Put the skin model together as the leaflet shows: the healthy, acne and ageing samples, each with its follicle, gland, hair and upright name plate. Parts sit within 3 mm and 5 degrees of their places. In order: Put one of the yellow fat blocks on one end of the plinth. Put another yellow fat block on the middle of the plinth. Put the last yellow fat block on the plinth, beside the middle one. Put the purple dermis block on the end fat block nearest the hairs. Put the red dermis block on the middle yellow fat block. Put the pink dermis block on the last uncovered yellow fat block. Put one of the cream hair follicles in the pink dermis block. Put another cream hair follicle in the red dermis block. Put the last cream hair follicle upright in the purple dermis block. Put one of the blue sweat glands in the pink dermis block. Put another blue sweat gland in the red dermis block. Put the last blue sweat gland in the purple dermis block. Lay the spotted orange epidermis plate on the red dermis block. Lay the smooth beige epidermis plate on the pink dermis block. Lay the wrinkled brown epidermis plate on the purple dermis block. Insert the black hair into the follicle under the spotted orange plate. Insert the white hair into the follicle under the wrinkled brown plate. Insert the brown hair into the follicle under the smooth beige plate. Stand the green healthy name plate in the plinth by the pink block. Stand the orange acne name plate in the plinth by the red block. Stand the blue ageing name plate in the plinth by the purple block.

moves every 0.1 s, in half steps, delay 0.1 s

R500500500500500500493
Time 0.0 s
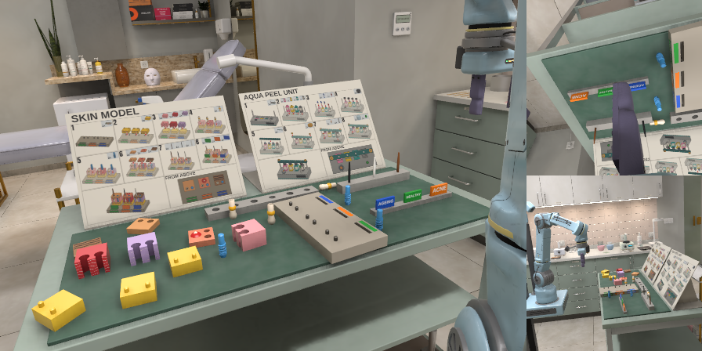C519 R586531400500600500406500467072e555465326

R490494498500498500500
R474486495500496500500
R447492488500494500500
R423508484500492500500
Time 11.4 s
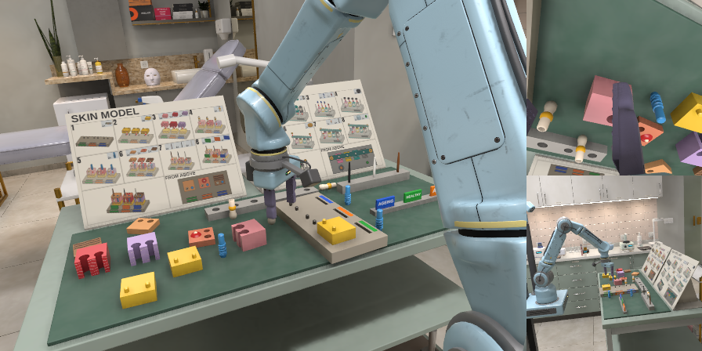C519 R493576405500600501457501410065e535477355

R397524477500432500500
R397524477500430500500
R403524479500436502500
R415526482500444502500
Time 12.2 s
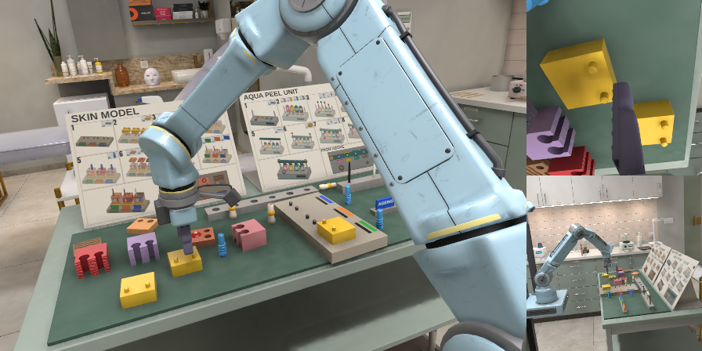C519 R458587398500600500536500407065e518490367

hold
hold
R500500500
R500502500
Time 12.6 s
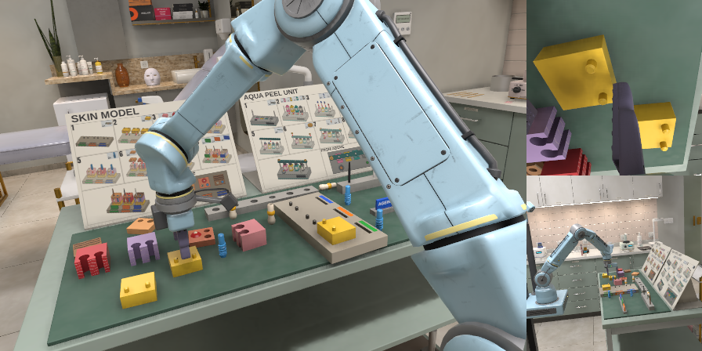C519 R457587397500600500536500407065e518490367

R500512500
R502526500500500502500
R502532500
R500532500e497518518
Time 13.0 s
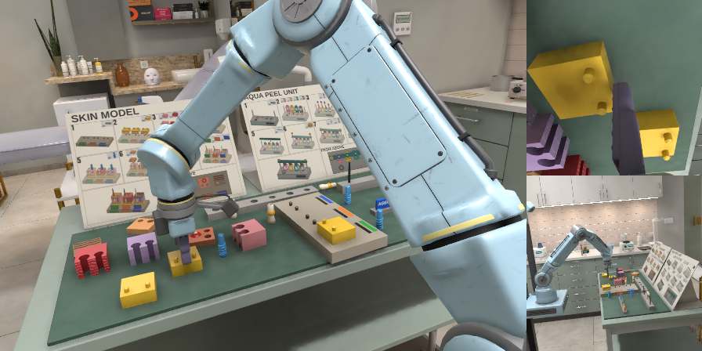C519 R458592398499600500536501407065e517492369

R498526502e497516516
R500520504
R498508502
hold
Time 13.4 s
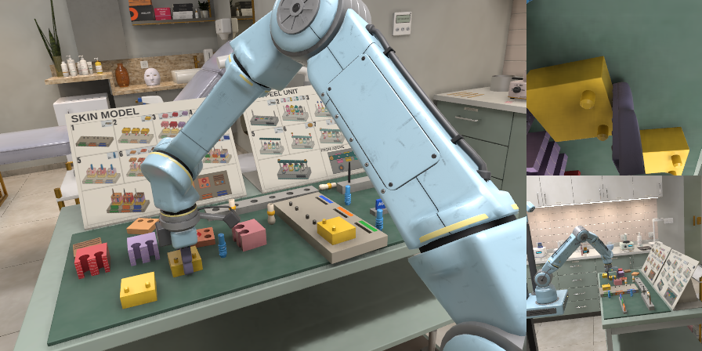C519 R457596398499600500536501407065e516494371

hold
R502500500500500500480
hold
hold
hold
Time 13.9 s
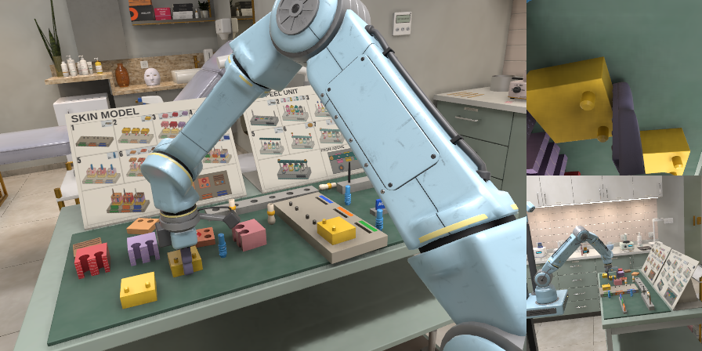C519 R457596398499600500536501407054e516494371

hold
hold
hold
hold
R500478500
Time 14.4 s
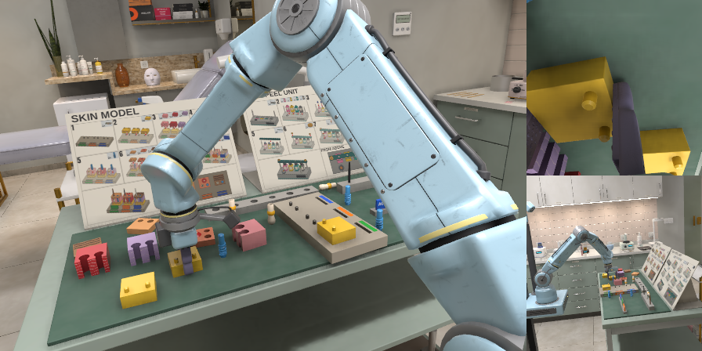C519 R457596398499600500536501407053e516494371

R504452502
R521430511
R541424522500504500500
R566438537500522500500
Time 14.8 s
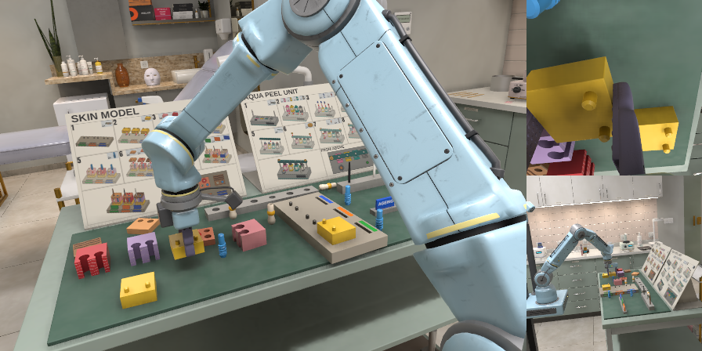C519 R462583400499600501535501406053e523488367

R584460548500546500500
R593484552500566500500
R597498552500580500500
R597506552500586500500
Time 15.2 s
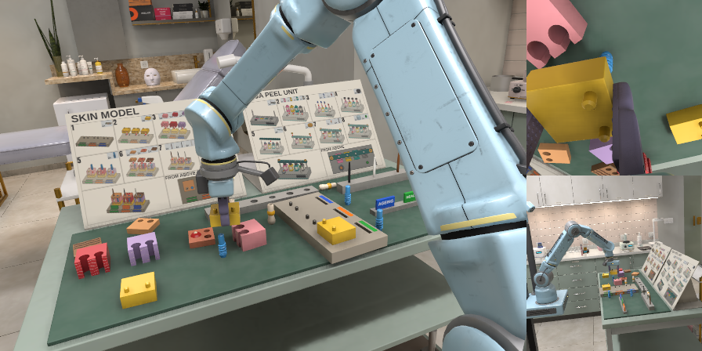C519 R481578411499600501490501401053e532483363

R595510554500586500500
R593514552500584498500
R593516552500584498500
R588518548500580500500
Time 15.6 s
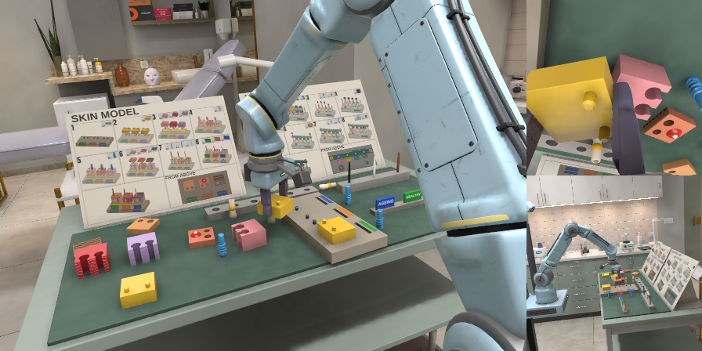C519 R502581422500600501431501427053e537483365

R580520544500572500500
R558524531500550500500
R535526518500530500500
R516516509
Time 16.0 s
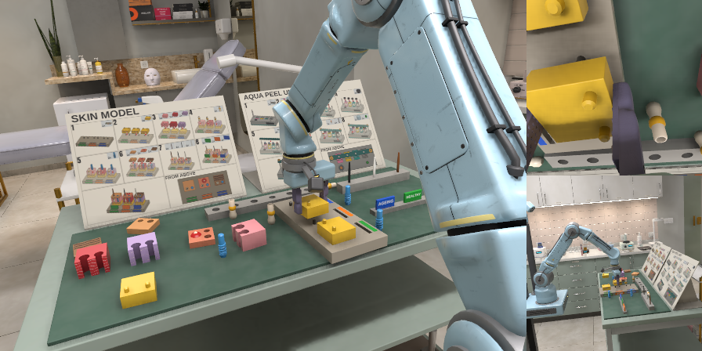C519 R515586429500600501408500460053e540485368

hold
hold
R498500500500500498500
R500500500
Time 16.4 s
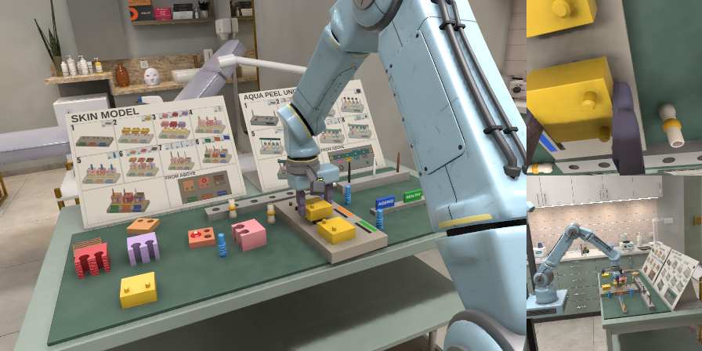C519 R516586430501600501408501461053e540486369

R500500500500500500500
hold
R500502498
R500506498
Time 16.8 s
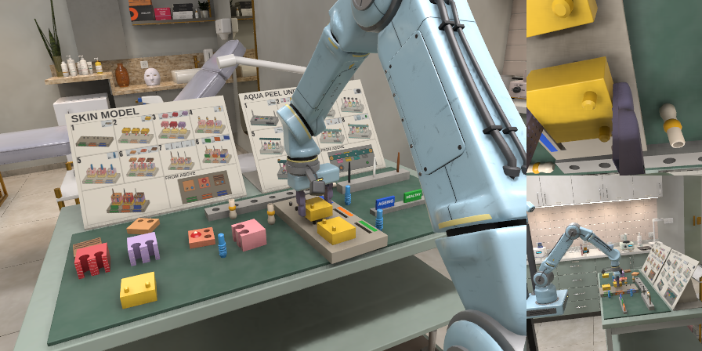C519 R516587430500600501408501461053e540486369

R500508498
R500510500
R500510500
R500510500
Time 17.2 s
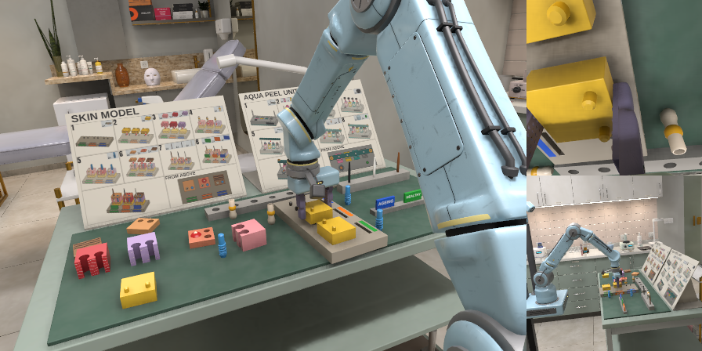C519 R516589429500600501408501461053e540486370

R500508500
R500508500
hold
hold
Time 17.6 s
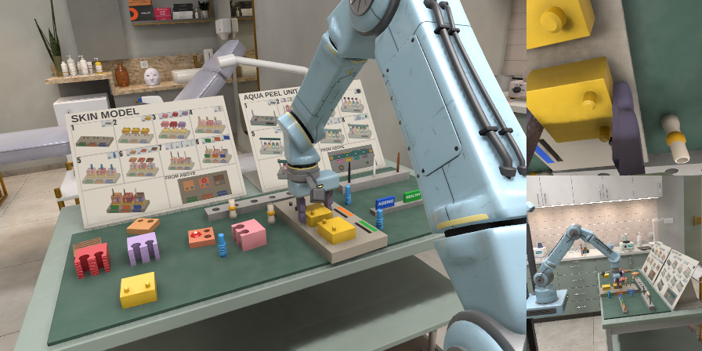C519 R516590429501600501408501461053e539487370

hold
R500502500500500500510
R500502500500500500507
hold
hold
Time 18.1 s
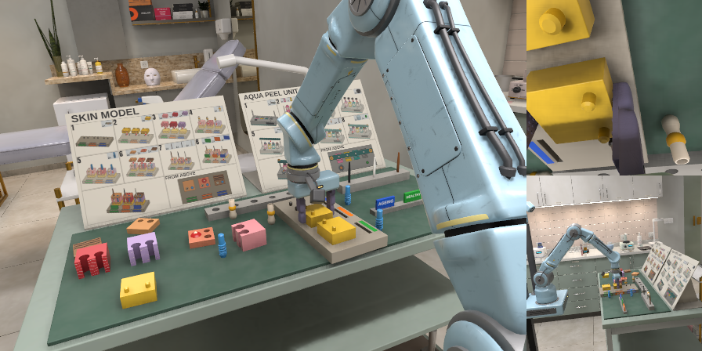C519 R516590429501600501408501461060e539487370

R498498500
R496496500
R496484498
R498466498
R498442498500498500500
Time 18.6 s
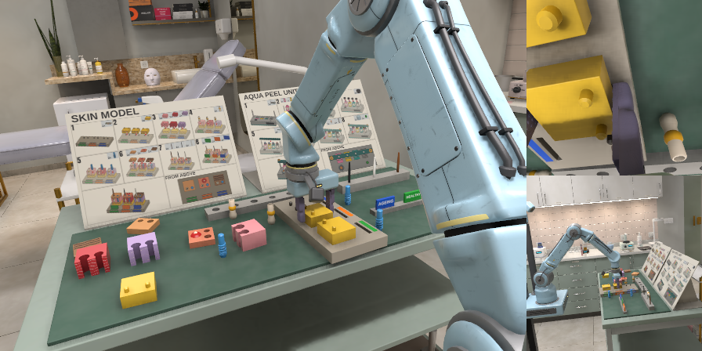C519 R515588429501600501408501461060e539485369

R496418496500494500500
R473424481500480500500
R438460455500462500500e493480470
R411496438498448500500
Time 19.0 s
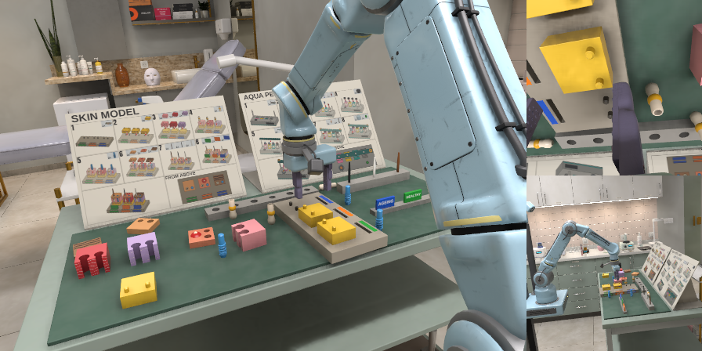C519 R511573426500600501413501451060e539480361

R405512434498446500500
R403516433500446500505
R405516432500446500500
R407514432500446500500
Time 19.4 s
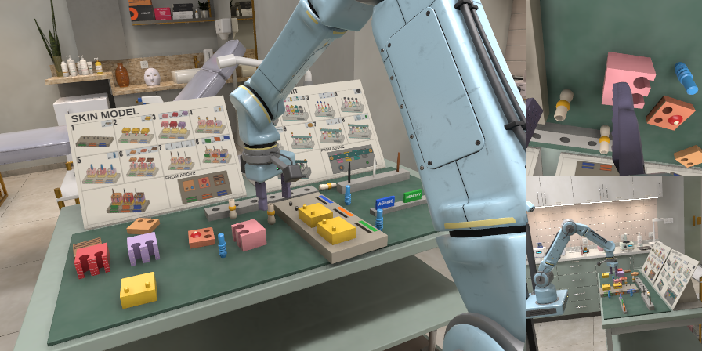C519 R490575412500600501440501420064e532479358

R407516432500448500500
R405516432500446500500
R407516434500446500500
R403518433500446502500
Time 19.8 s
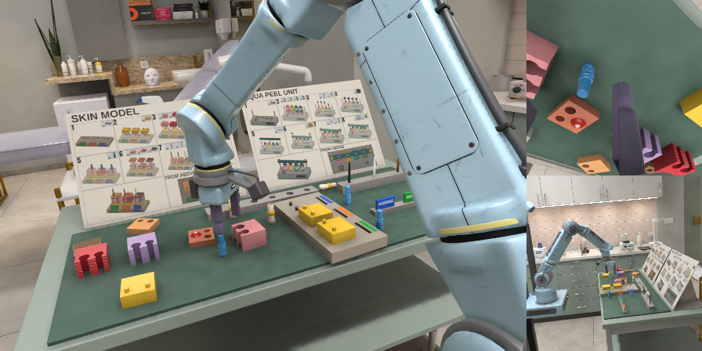C519 R470579397500600501476501403065e523481358

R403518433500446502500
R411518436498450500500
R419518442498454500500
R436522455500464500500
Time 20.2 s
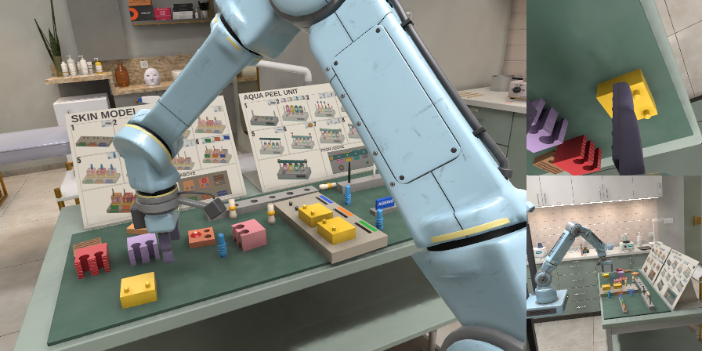C519 R449583383500600500515500401065e511486359

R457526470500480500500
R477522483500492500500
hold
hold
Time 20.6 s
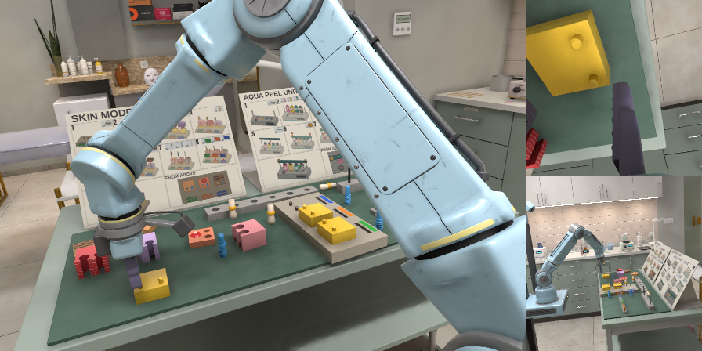C519 R441587377500600500529500404065e506490359

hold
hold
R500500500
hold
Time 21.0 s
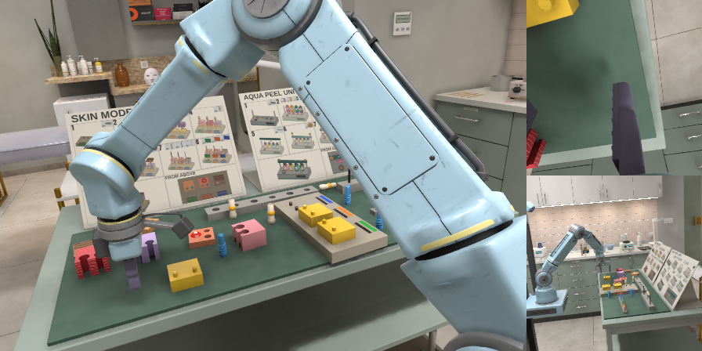C519 R441587377500600500529500404065e506490359

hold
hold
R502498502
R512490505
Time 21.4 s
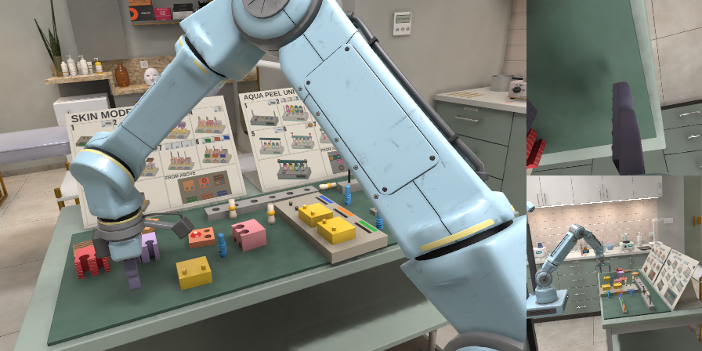C519 R441587377500600500529500404065e506490359

R527482513500498500500
R551482524
R570492531500498500500
R574502535500498500500e555486511
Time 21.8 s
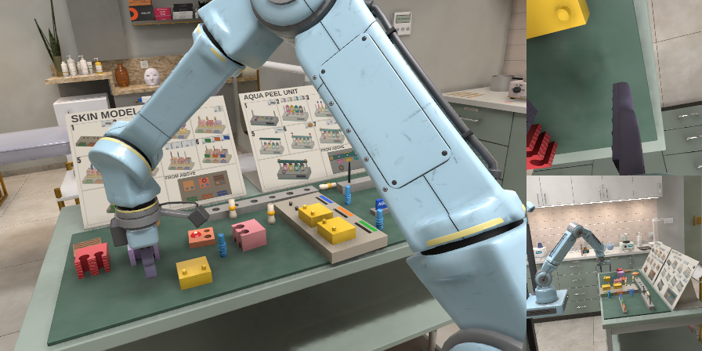C519 R451584382500600500530500405065e514486359

R568508533500496500500
R551514524
R533516514
R514510505500500500500
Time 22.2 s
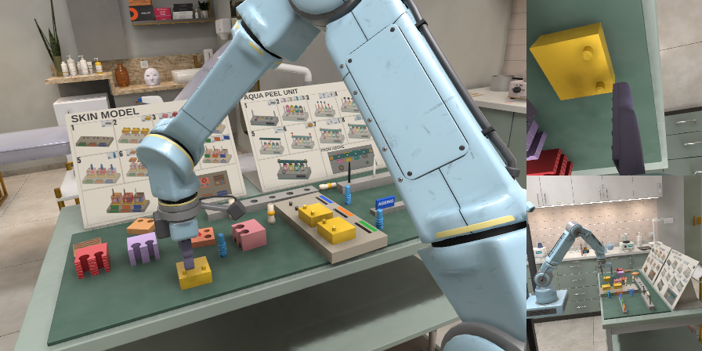C519 R462587387500600500532500405065e521485362

R504504504
hold
hold
R500512500
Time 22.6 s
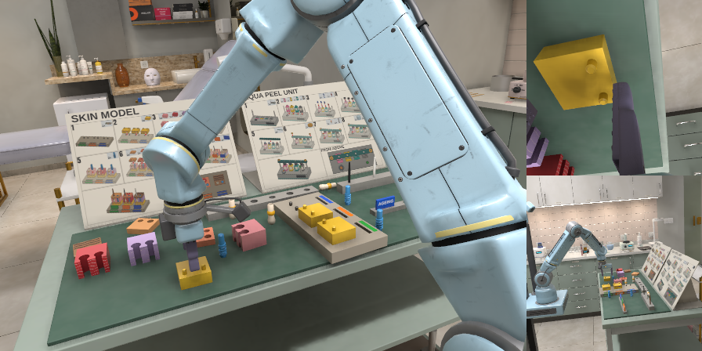C519 R463587388500600500532501405065e522485362

R502526498
R502534500
R500534500
R498526502
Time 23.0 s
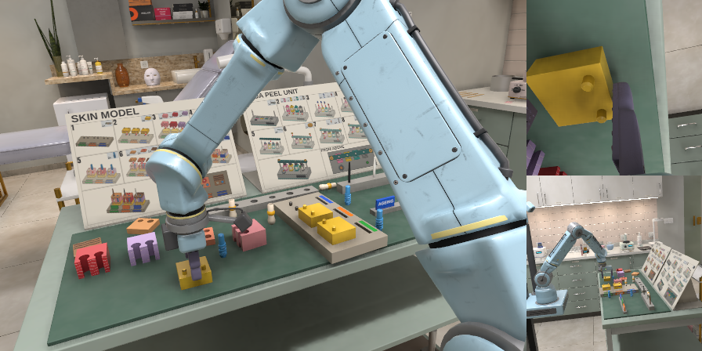C519 R463594387500600500532500405065e519487365

R498518504
hold
hold
hold
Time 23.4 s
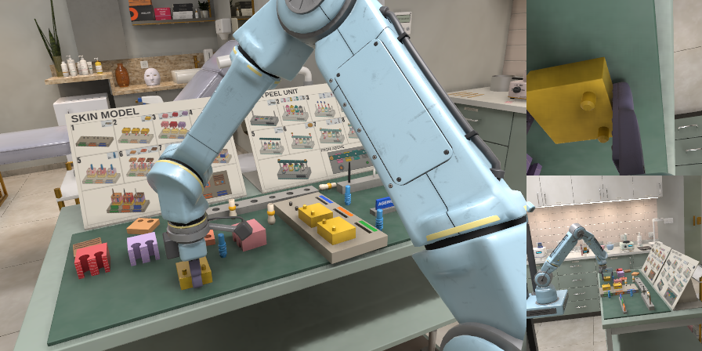C519 R463596388500600500532500405065e518489366

R500500500500500500480
hold
hold
hold
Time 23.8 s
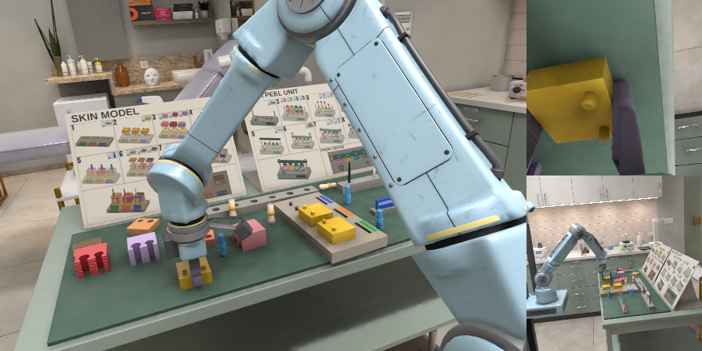C519 R463596388500600500532501405054e518489366

hold
hold
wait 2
R500480500500504500500
R502456504500512500490
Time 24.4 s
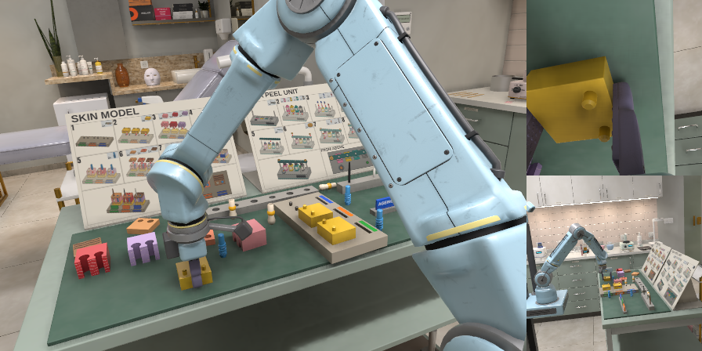C519 R463595388500600500531500405053e519488365

R511434516500528500500
R523424531500542500500
R540434552500550500500
R553452572500554500500
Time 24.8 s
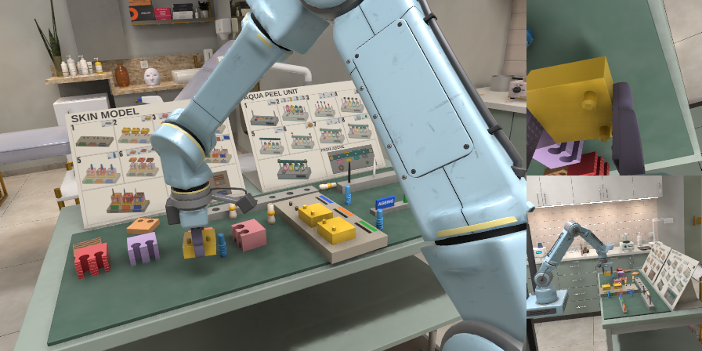C519 R468580395500600501503501400053e525482359

R562470587498556500500
R566484591500556500500
R566496589500556498500
R566504589500556498500
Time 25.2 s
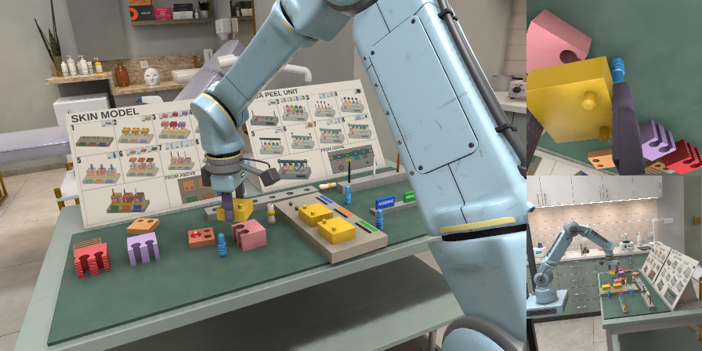C519 R482576414500600500461500408053e531483363

R566508591500556500500
R568508593502558500500
R566510591502556500500
R564512587500554500500
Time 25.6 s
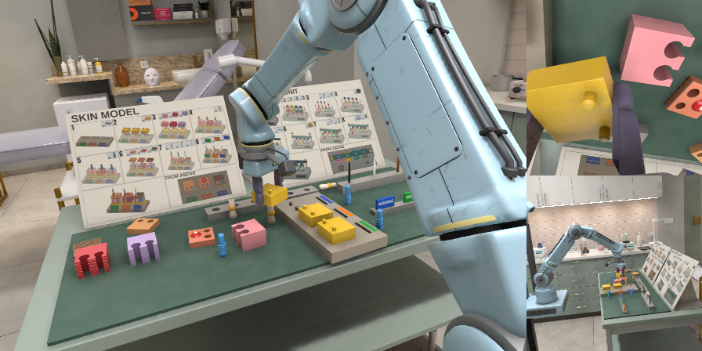C519 R497577433500600500426500433053e534488371

R558522579500550500500
R547532564500544500500
R530538541502530498500
R515534521502514498500
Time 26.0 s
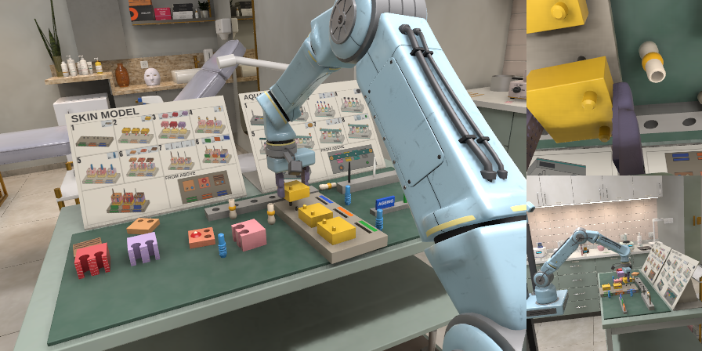C519 R508584447501600500409501459053e535496379

R504520506500504500500
R502506502e508504506
hold
hold
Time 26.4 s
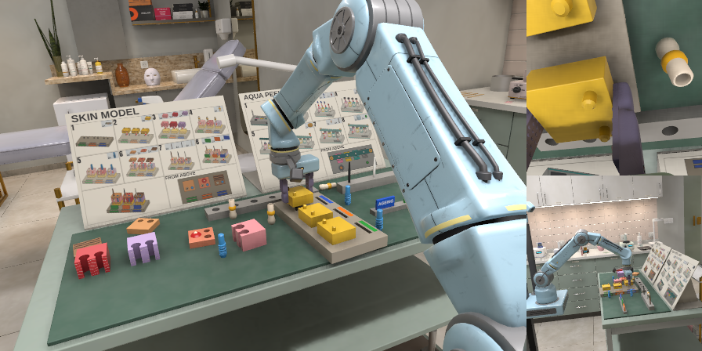C519 R508586448500600500408500461053e536498381

hold
R500502498
R500506498
R500508500
R500508500
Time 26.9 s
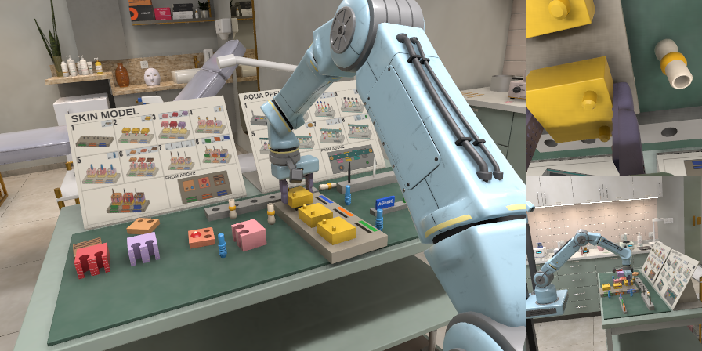C519 R508587448500600500408500461053e536498381

R500508500
R500510500
R500510500
R500508500
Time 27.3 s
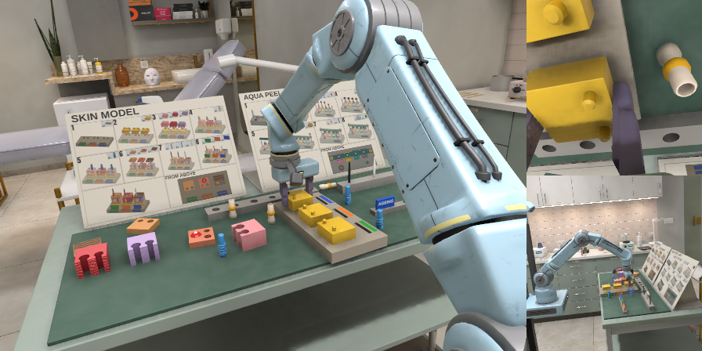C519 R508589448501600500408500461053e535499382

hold
hold
hold
R500502500500500500510
R500502500500500500507
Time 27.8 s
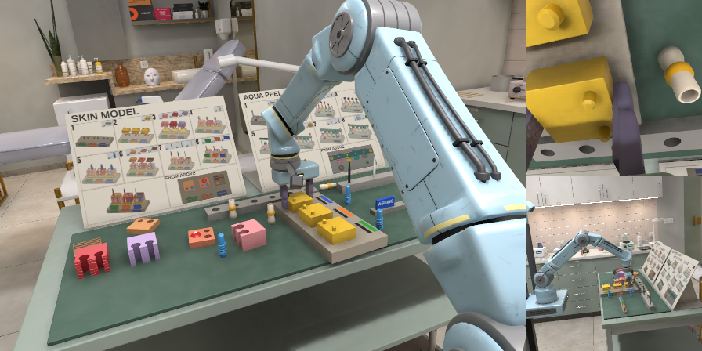C519 R508590448501600500408501461053e535499382

hold
R500500500
R498498500
R496496498
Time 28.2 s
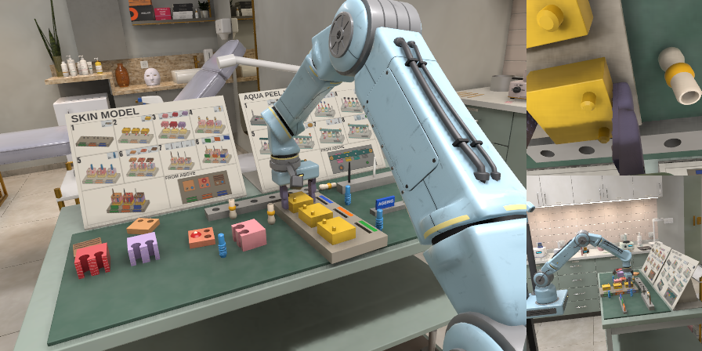C519 R508590448501600500408501461060e535499382

R496486498
R498468498
R500444500
R500422500
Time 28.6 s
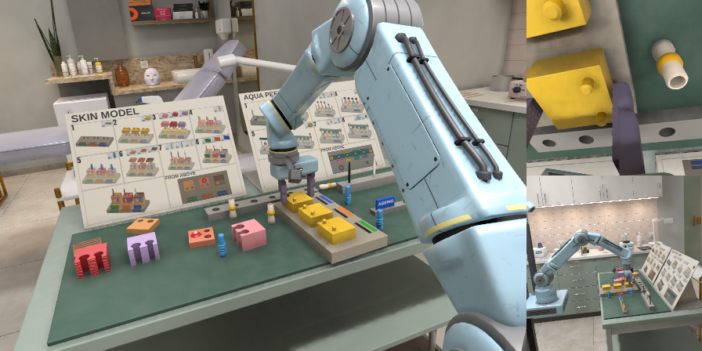C519 R508583448501600500408501461060e535496379

R482424495500512500500
R445446483500536500500
R413474474500554500500
R398498469500562500500
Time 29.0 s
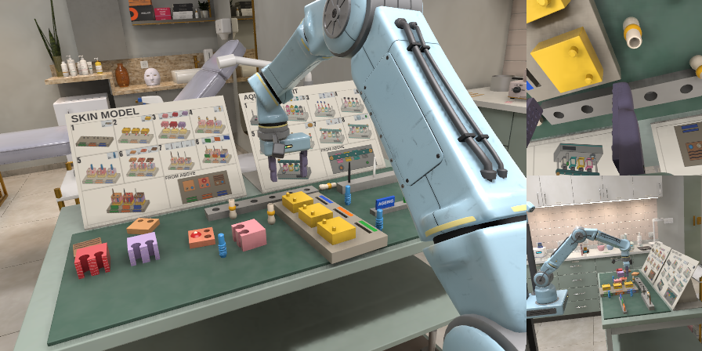C519 R497571445501600500401501483060e529492374

R396514467500562500505
R396518467500562500500
R396518467500562502500
R394518467500562502500
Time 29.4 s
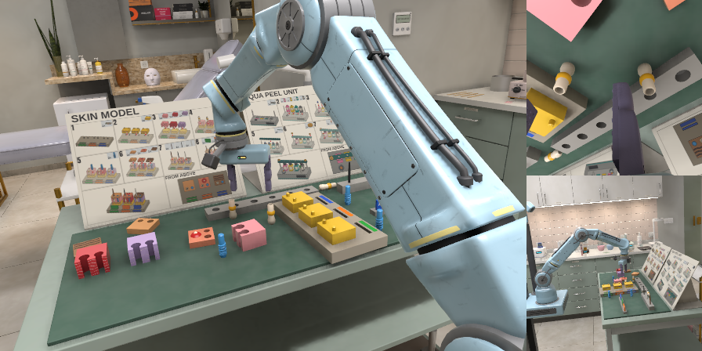C519 R474574437500600500405500530065e514495371

R394518467500562500500
R394518469500562500500
R394518467500562502500
R396518469500562502500
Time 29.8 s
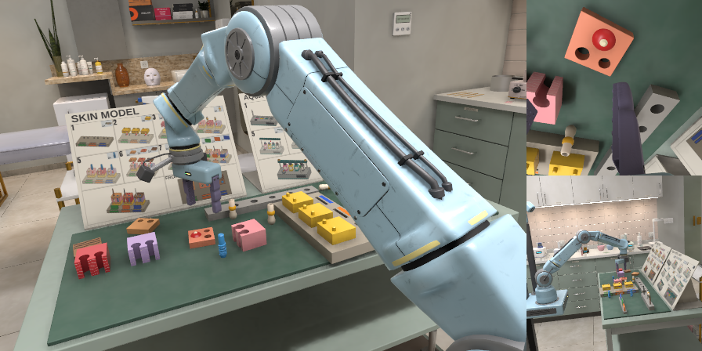C519 R451578430500600500429500570065e498502367

R402518469500558500500e437544487
R411522472500552500500
R433522479500540500500
R455526486502524500500
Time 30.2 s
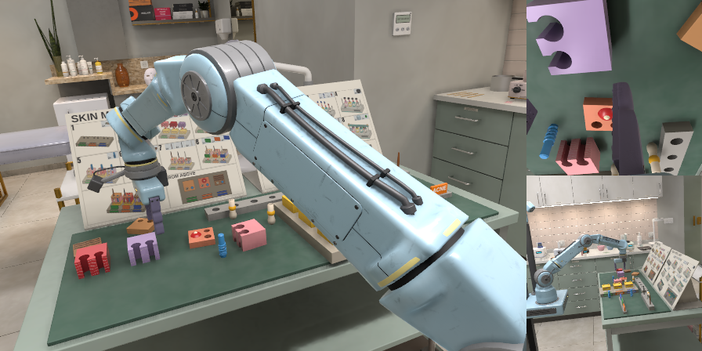C519 R432583424500600500461500592065e485512365

R478520493502510502500
R490510496
R498502500
hold
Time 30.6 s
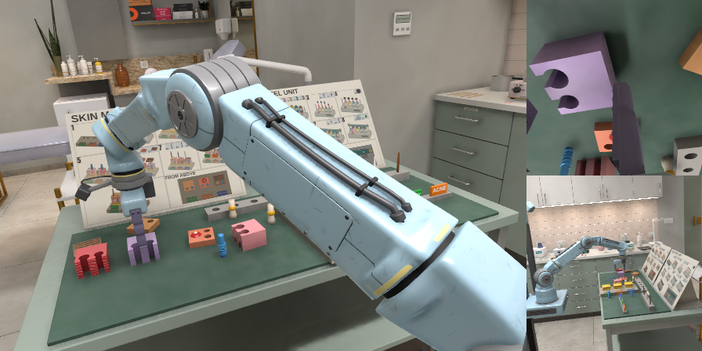C519 R429586424500600501465499594065e483514364

hold
R502512500498500498500
R502524500
R502534500
R502534500
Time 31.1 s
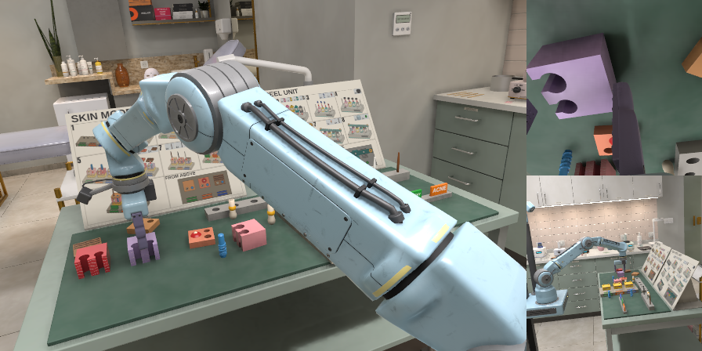C519 R429589424500600500465500594065e482516365

R502528498
R500518496
R500506496
hold
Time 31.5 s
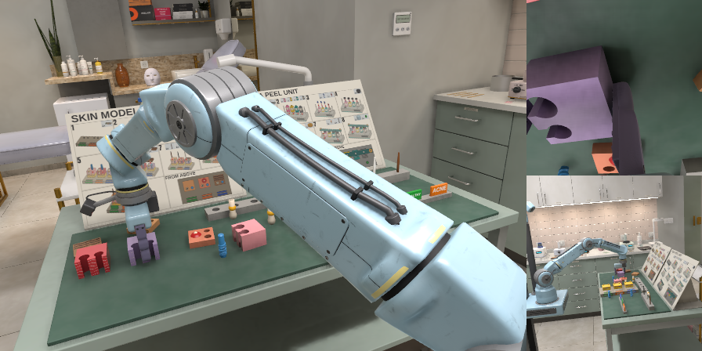C519 R430594423500600500465500594065e482517365

hold
R500500500500500500480
hold
hold
hold
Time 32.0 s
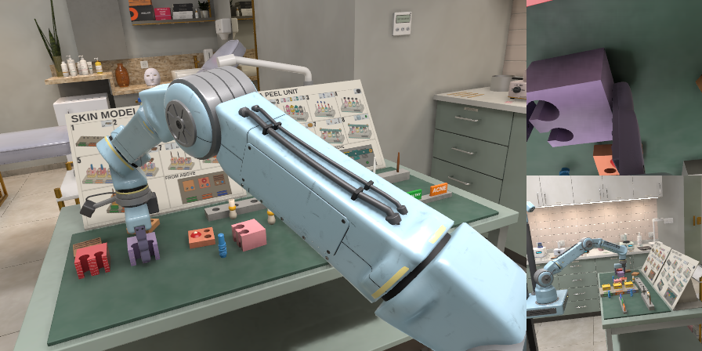C519 R430594423500600500465500594054e482517365

hold
hold
hold
R500500500500500500490
hold
